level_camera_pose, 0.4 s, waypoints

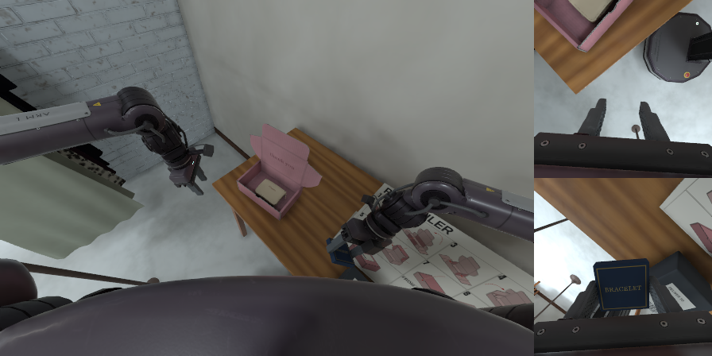R 217 548 121, -42 88 -23, 91 40 -11, 69. L -218 495 317, 14 99 -1, 0 -1 -100, 46. Base. Head 0 55. Camera 711, 0 82 57, 100 0 0
R554637280458588477591540489069 L446624329514599499500499400046 B500500500 E500500

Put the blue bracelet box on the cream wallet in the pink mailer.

R530637307479595479593526525066 L445624329514599499500499400046 E499500
